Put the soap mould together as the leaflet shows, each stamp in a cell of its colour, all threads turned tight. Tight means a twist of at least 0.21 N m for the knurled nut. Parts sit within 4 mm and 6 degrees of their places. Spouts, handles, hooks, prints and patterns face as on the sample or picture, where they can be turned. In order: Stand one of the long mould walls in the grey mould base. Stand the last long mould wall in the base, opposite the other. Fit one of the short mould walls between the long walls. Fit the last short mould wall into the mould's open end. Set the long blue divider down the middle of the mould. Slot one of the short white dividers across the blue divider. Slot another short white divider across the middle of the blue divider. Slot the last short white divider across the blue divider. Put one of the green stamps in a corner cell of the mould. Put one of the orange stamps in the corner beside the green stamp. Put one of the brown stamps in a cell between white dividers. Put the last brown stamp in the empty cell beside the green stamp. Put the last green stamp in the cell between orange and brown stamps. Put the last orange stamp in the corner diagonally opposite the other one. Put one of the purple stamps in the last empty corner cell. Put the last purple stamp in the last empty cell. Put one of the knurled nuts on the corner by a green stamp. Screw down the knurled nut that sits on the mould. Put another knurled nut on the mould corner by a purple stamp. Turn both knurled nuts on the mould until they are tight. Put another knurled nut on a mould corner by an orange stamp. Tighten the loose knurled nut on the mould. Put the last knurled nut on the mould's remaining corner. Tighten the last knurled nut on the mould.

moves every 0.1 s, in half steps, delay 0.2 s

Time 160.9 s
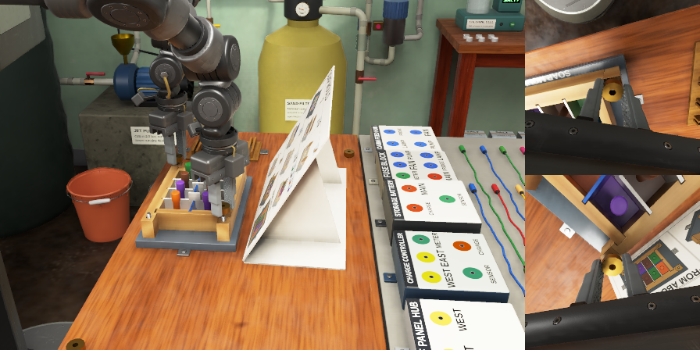C527 R475639478500600500563500577027e452528437 L445641541500600500555500584025e451546595

R498512500
hold
R500502500
hold
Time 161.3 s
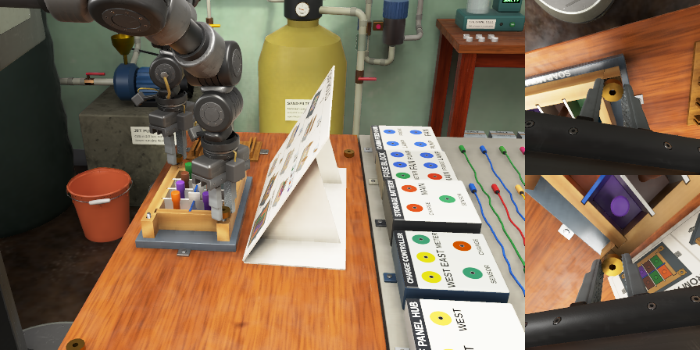C527 R475641478499600500563501578027e453529438 L445641541500600500555500584025e451546595

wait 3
R500502500
R500504500500508500500 L500502500500506500500
R500504500502546500500 L500502500500542500500
R502502500502588500500 L500502500500586500500
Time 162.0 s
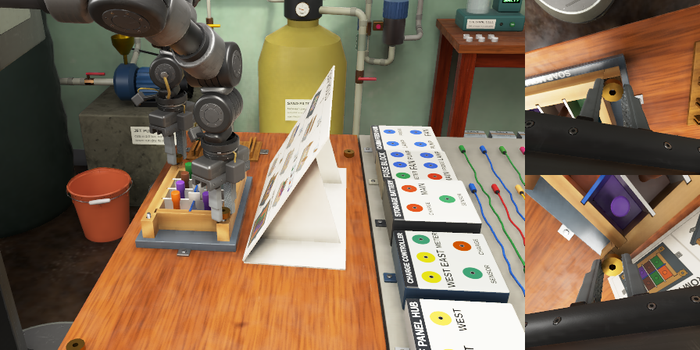C527 R475641478499600500563501578026e453530438 L445641541500600500555500584025e451546595

R502502500502614500500 L500502500500612500500e506476488
R502502500500620500500 L500502500500618500500
R502502500500622500500 L500502500500620500500
R502502500500622500500e495526485 L500502500500618500500
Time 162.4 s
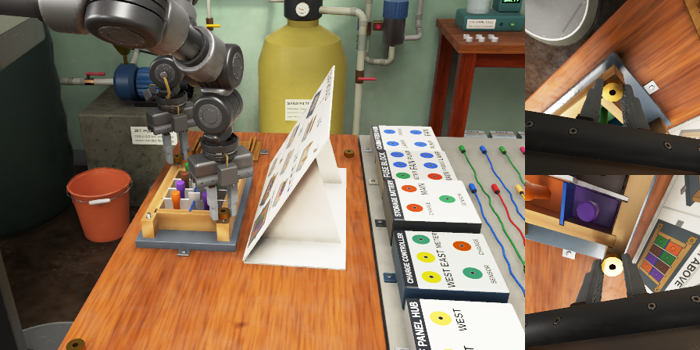C527 R475641478499600501595500531026e452533435 L445642541500600500591500542025e452544594

R502502500500622500500 L500502500500618500500
R502502500500622500500 L500502500500618500500e503478487
R502502500502620500500 L500502500500618500500
R504502499502620498500 L500502500500618500500e503476485
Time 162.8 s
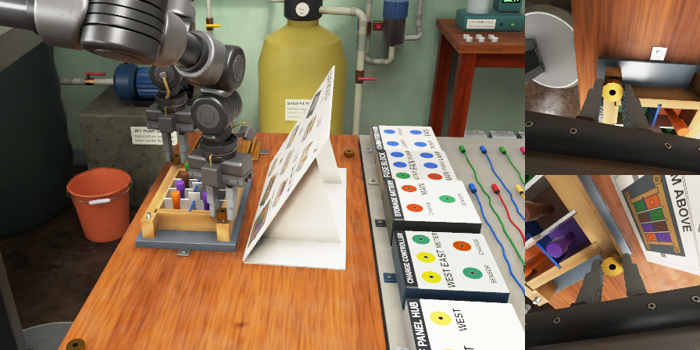C527 R475641478500600501587500451026e451539432 L445642541500600500593500464025e452540592

R504502499500622500500 L500502500500620500500
R504502499500622500500 L500500500500620500500
R504502499500622500500 L500500500500620500500e501492496
R504502499500622498500 L500500500500618500500
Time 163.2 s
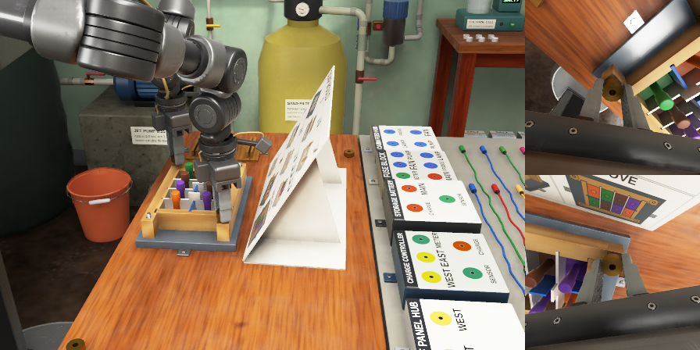C527 R475641478501600501525500403026e449544429 L445642541500600500539500408025e453535589

R503502497500622498500e498510500 L500500500500620500500e500502502
R503502497500622498500e500500502 L500500500500620500500e498504502
R503502497500620500500e504494507 L500500500500618500500
R502502500500622500500e501500504 L500500498500618500500e500502502
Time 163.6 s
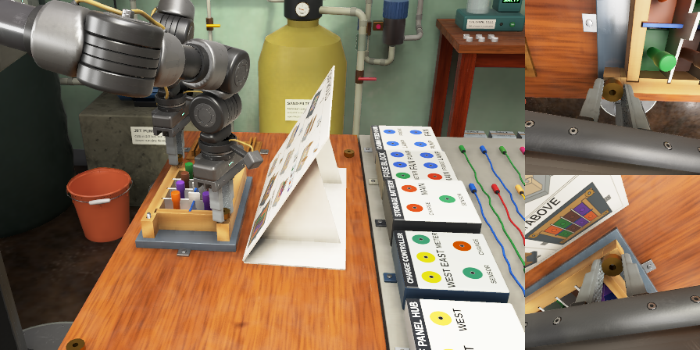C527 R475642478501600500446500416026e448549429 L445642541500600500461500408025e453534588

R502502500500620500500e501496504 L500500498500618500500
R502502500500622500500e501500504 L500500498500620500500e500498500
R502500500500622500500e503492503 L500500498500620500500e498502502
R502500500500622500500e500500502 L500500498500618500500
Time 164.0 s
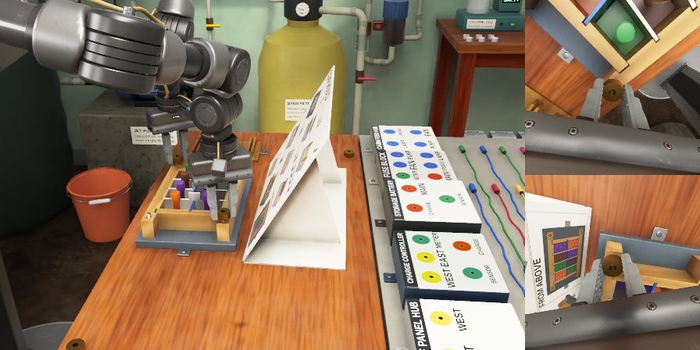C527 R475642477500600498402500481025e449548430 L445642541500600500407500464025e453534588

R502500500500620500500e500494502 L500500498500618500500e502502502
R502500500502620498500 L500500498500618500500e500500500
R502500500500620498500e500500500 L500500498500618500500
R502500500500620500500e500500500 L500500498500618500500
